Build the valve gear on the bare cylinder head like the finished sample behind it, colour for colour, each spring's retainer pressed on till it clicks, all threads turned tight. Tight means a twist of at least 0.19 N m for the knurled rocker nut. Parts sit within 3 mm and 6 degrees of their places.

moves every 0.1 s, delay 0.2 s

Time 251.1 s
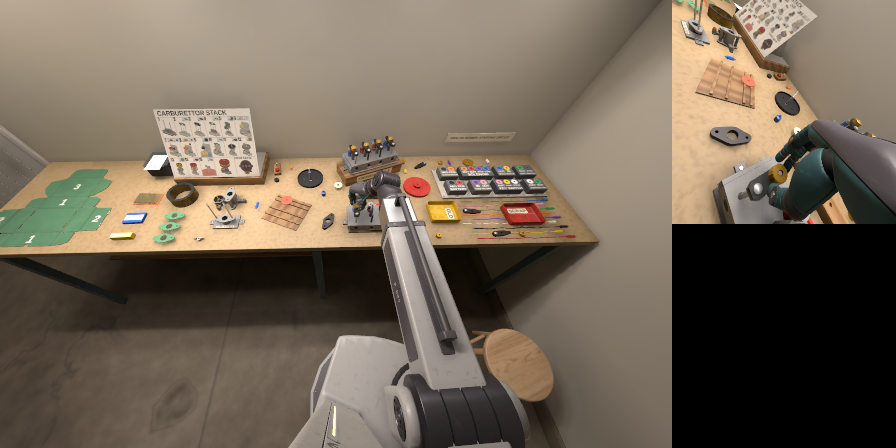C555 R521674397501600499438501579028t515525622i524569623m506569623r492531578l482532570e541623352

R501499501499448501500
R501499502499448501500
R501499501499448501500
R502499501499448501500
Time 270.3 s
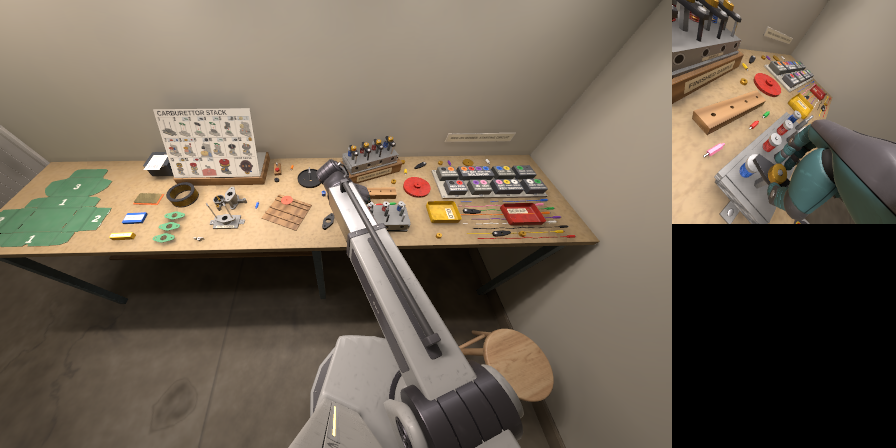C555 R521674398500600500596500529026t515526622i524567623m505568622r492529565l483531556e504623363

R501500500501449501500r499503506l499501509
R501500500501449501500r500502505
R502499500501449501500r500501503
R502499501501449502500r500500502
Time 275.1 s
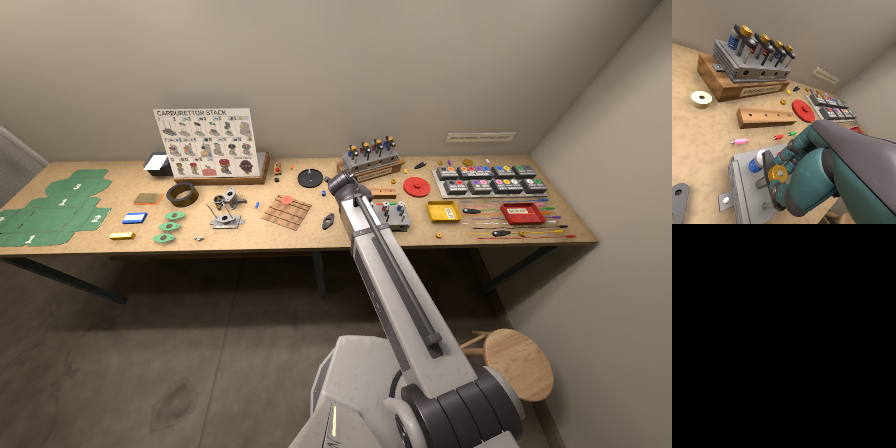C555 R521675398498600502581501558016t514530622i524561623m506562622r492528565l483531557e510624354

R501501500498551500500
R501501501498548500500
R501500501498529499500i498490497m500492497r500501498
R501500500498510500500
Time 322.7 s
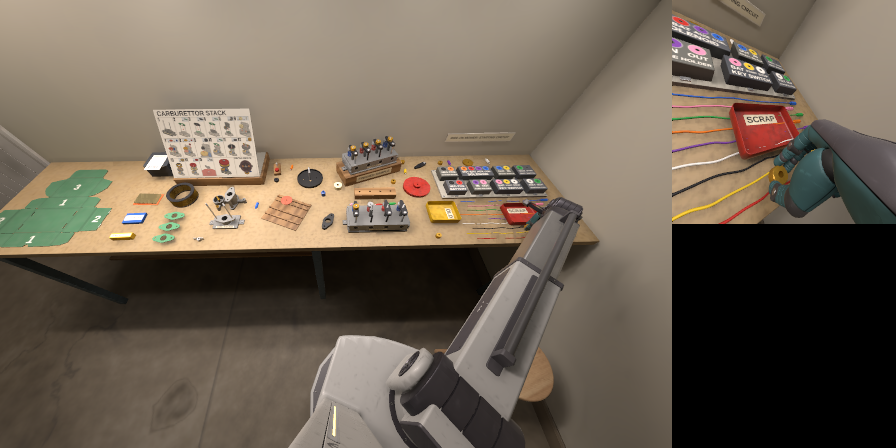C555 R700686381501600500575500566017t514529622i523561623m506562623r492528565l483531557e662634344

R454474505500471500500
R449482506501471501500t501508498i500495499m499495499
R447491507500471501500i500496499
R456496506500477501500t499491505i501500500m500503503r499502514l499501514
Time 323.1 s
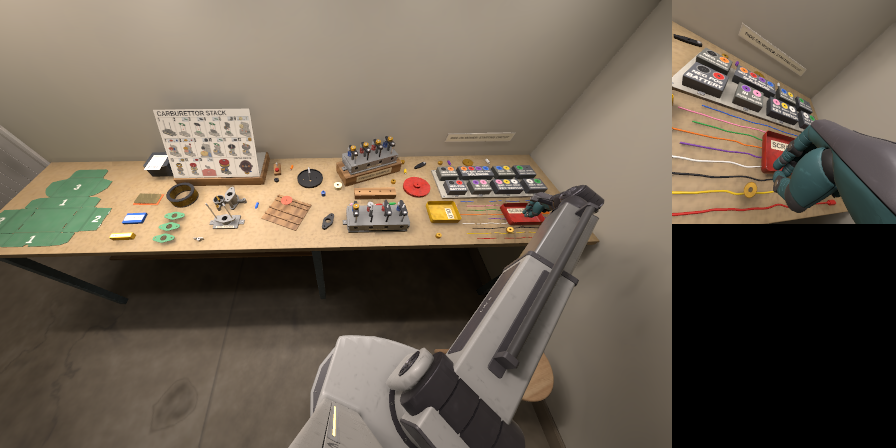C555 R684670383501600500540499591000t516542618i523555621m506555620r492529564l483531556e657620340

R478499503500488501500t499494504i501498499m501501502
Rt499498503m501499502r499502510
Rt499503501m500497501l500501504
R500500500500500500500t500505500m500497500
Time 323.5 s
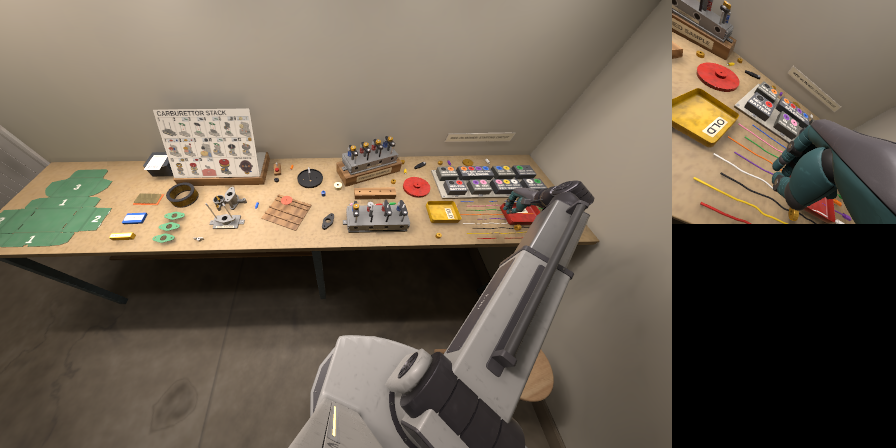C555 R667667385501600500511499599000t516540620i523554621m506555622r492530572l483531564e649618340

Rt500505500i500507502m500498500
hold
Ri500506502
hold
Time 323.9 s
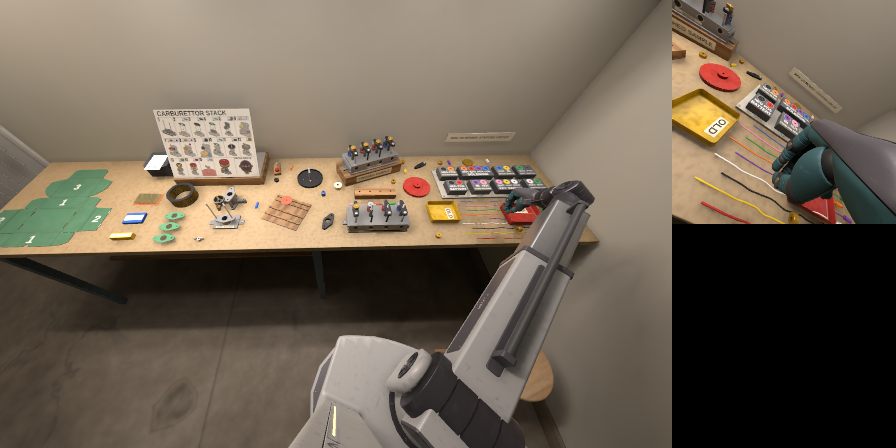C555 R667667385501600500509499600000t515541622i524552620m506552623r491531578l482532570e649618340

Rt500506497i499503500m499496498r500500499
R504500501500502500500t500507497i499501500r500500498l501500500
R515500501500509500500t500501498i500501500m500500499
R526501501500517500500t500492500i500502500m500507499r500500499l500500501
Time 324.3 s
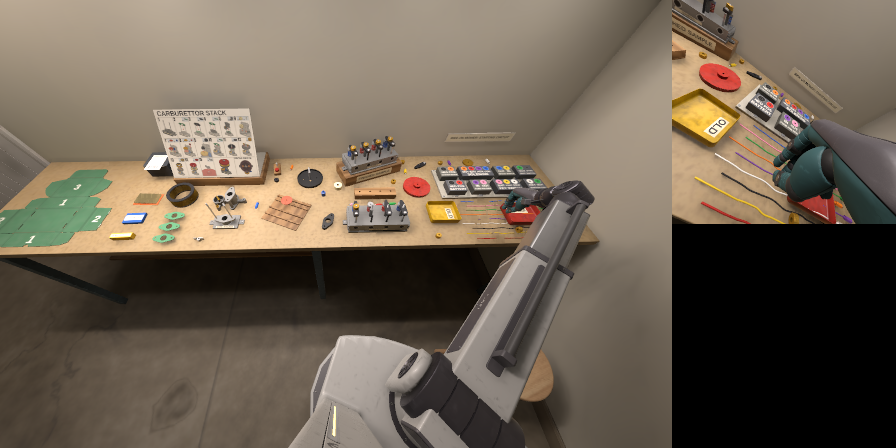C555 R667667385501600500510500600000t515544622i523561622m506552623r491531578l482532570e649618340

R536501502500525500500t499488501m500510500r500500501
R543501502499530500500m500509500r500500501l500501501
R546501502499532500500r500500499
R545504502500532499500r500500499
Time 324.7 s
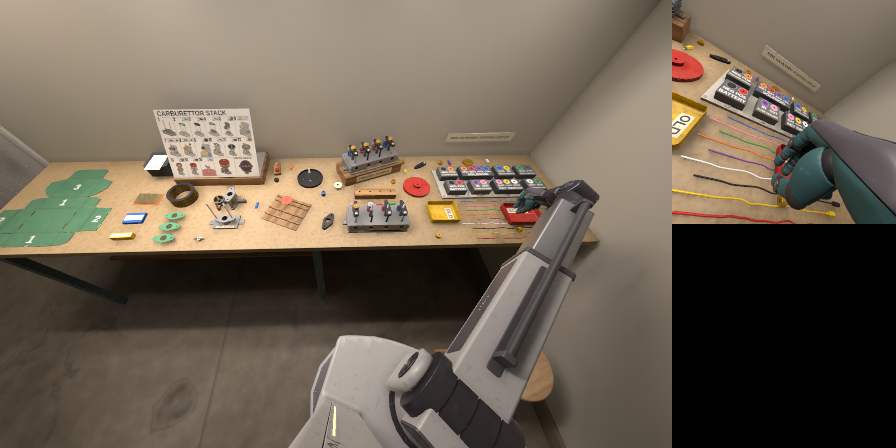C555 R677667385500600500532500595007t515538621i523562622m506558623r491531578l482532570e653618341

R544510502500533499500
R541517502500533499500
R535526501499533499500
R527535501499533499500
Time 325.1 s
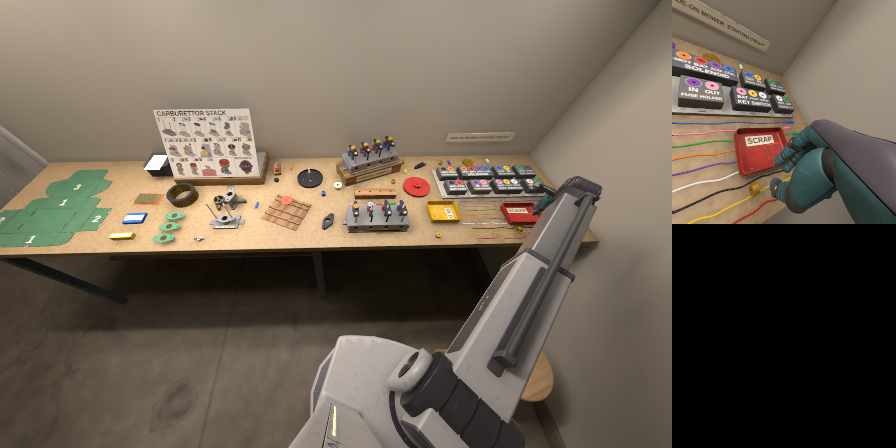C555 R699671386499600500577500564015t514533622i523563623m506563623r491532578l482532570e661620347

R518539501500532499500
R510539501500529499500
R504532501499522499500
R501522500499514500500
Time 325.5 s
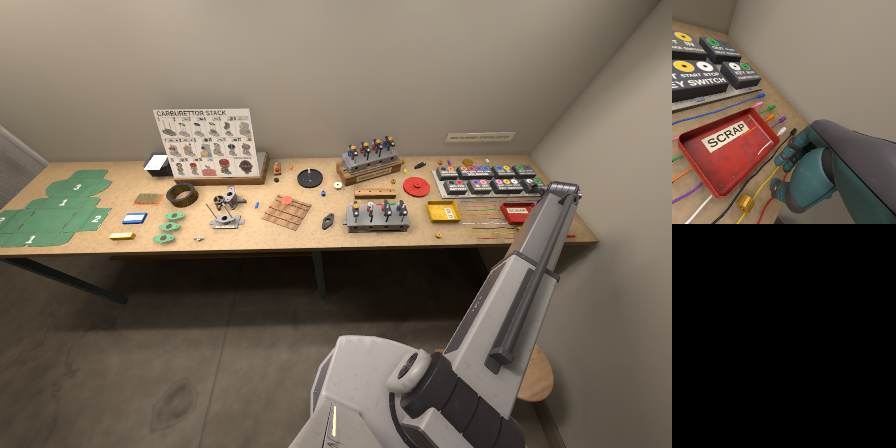C555 R709686386499600501598500520015t514533622i523563623m506563623r491532578l482532570e665632358

R500511500
R500503500500502500500
hold
hold
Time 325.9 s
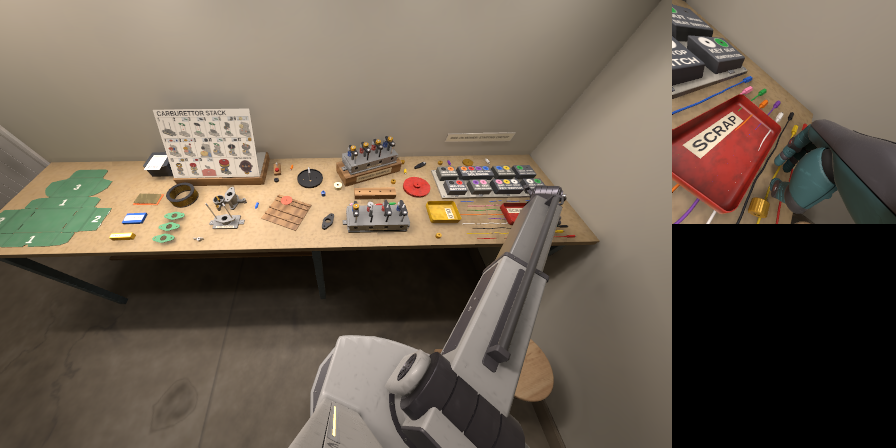C555 R710694386499600500600501503015t515533622i523563623m506563623r491532578l482532570e665641364

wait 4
R499503500
R498505500
R499505501
R500505501
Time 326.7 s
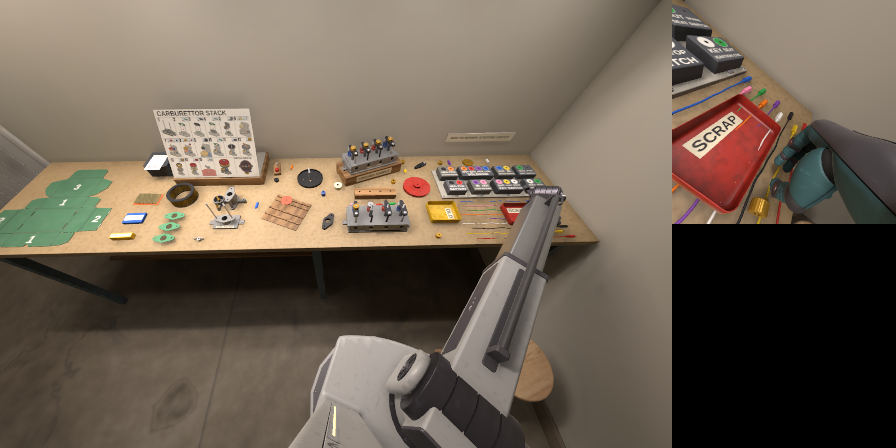C555 R710694386500600500600500502015t515533622i523563623m506563623r491532578l482532570e665641364

R500506500
R500506500
R500506500
R500506500
